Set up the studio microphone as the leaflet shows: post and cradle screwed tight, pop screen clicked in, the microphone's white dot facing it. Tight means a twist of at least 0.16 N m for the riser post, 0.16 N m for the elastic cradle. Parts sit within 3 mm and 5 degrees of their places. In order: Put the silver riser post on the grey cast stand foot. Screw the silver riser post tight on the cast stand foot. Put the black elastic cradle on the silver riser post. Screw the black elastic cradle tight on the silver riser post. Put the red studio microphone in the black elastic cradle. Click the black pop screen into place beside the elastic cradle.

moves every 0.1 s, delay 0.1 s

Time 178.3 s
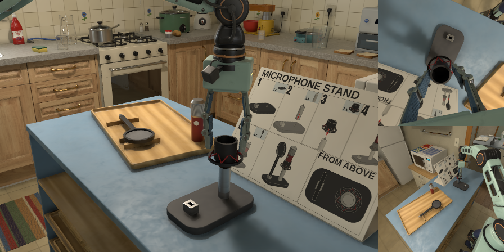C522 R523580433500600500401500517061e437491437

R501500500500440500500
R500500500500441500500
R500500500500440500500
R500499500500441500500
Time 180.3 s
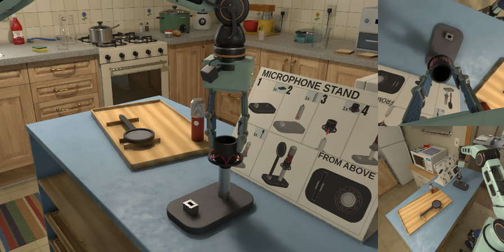C522 R523580434500600500409500542049e437491439

R499501499500560501500
R499501499500559501500
R499501500500560501500
R498501500500559501500
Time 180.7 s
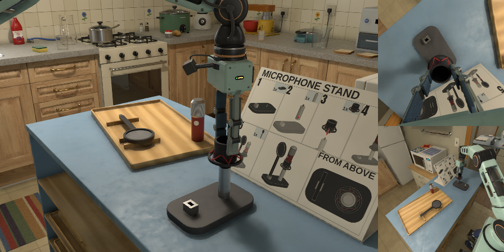C522 R523580434500600500478500598049e438492444

R498501500501559500500
R498501500501560500500
R499501500501559500500
R499501500501559500500
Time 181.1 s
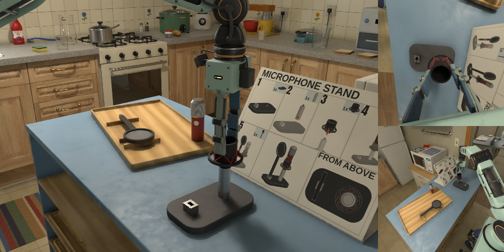C522 R523580433500600500562500578049e438493448

R499501500500559500500
R499501500500560500500
R499501500500559500500
R499501501500559500500
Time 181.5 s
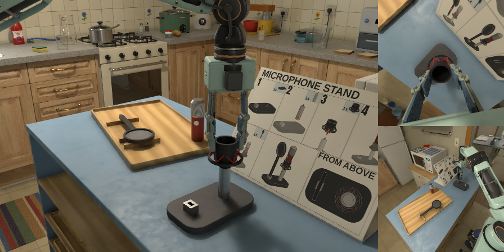C522 R523580433500600500600500500049e439495452

R499501500500559500500
R500501500500560500500
R500501500500561500500
R500501500499560500500
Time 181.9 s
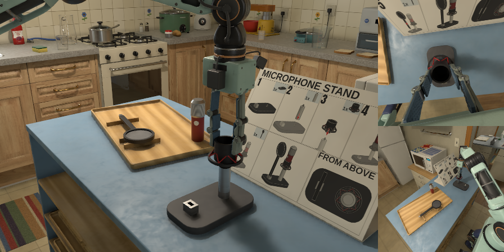C522 R523580434500600500571500430049e439496455

R500501500499555500500
R500501500500535500500
hold
hold
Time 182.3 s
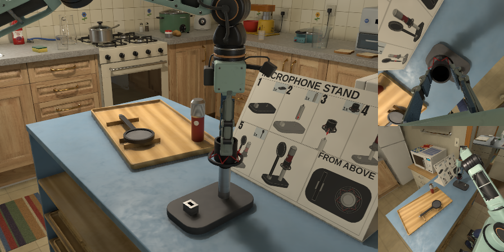C522 R523580434500600501493501400049e440498458

hold
R500501499499500500514
R500501499499500500512
hold
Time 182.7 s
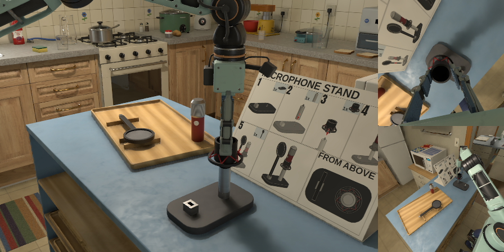C522 R523580434500600500492500400053e440498458

hold
R500499501500486500500e500500501
R501500501500463500500
R500500500500446500500
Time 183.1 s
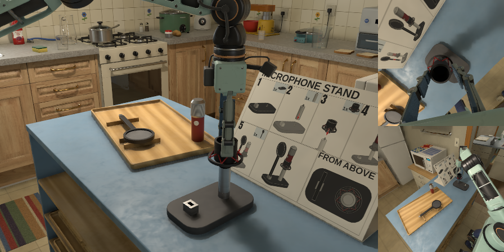C522 R523580434500600500507500400061e440498458

R500500499500441500500
R500499500500440500500
R500500500500440500500
R500500500500440500500
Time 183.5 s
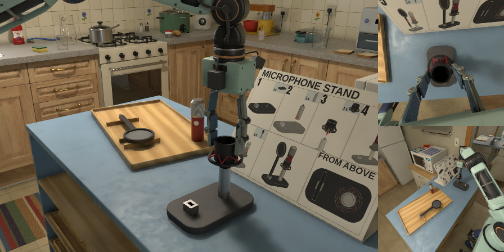C522 R523580434500600500582500443061e439496455

R500500500500441500500
R500500500500440501500
R500500500500440501500e500499493
R500500500501441500500
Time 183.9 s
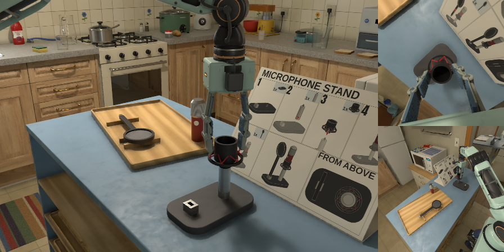C522 R523580433500600500596500529061e438494451

R500500500501442500500
R500499500500441500500
R500500500500440500500
R500500501500441500500
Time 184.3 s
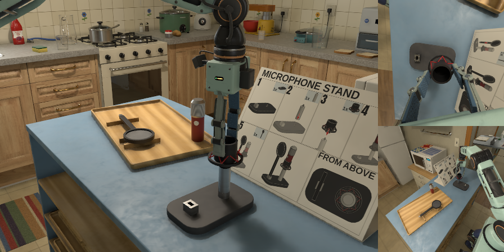C522 R523580434500600500538500592061e438493447

R500500500500441500500
R500500500500440500500
R500500500500440500500
R500500500500441500500
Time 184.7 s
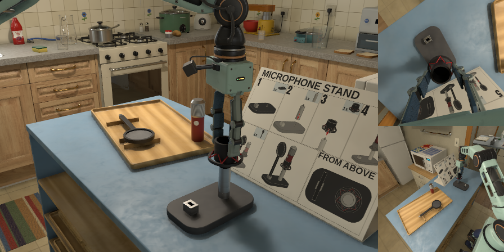C522 R523580433500600500451500587061e438492443

R500500500500441500500
R500500500500440500500
R500500500500441500500
R500500500500441500500
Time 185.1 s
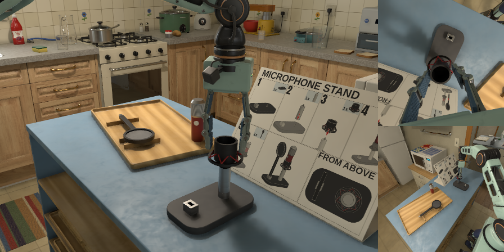C522 R523580433500600500401500517061e437491438

R500500500500440500500
R500500500500440500500
R500500500500440500500
R500500500501441500500
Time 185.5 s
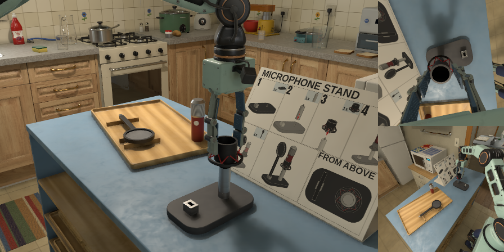C522 R523580433500600499426499433061e437491434

R500500500501441500500
R500500500500454499460
R500500501500478499460
R500500500500494500460
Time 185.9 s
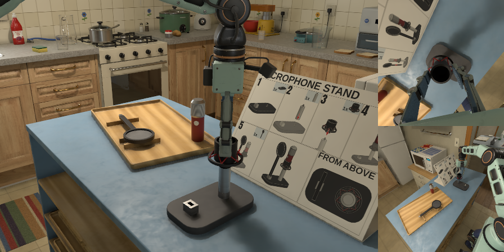C522 R523580433500600500490500400060e437492429

R500500500500500500460
R500500500500501500490
R500500500500500500490
R500500500500513500490
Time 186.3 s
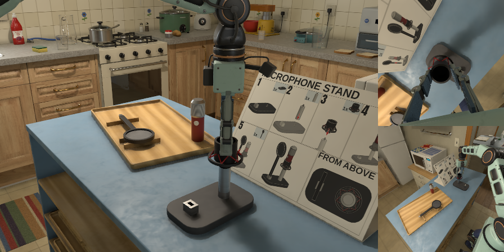C522 R523580433500600500492500400049e437492429

R500501500500537500500
R500501500500554501500
R500501500500559501500
R500501500500560500500
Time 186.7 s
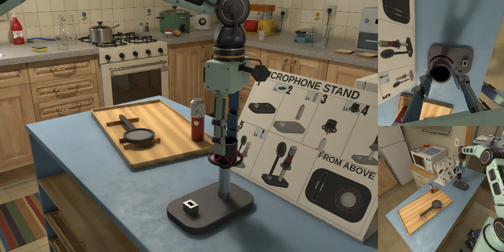C522 R523580433500600500447500415049e437491431

R500501500500560500500
R500501500500558501500
R500501500500559500500
R499501500500560500500
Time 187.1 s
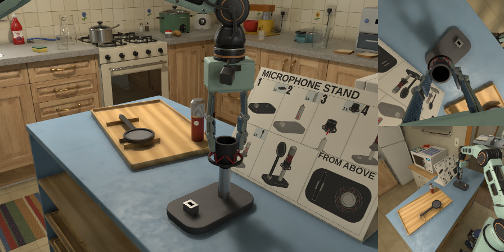C522 R523580433500600500400500500049e437491436

R500501499501559500500
R499501500501559500500
R499501500500559501500
R499501500500559501500
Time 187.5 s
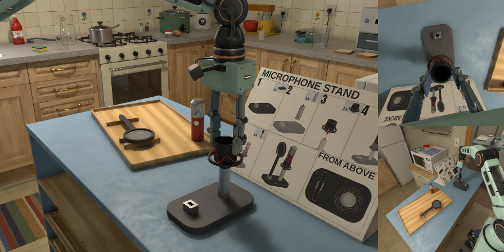C522 R523580434501600500438500578049e437491440

R499501500500559501500e502504513
R499501500500559501500
R499501500500560500500
R499501500501559500500
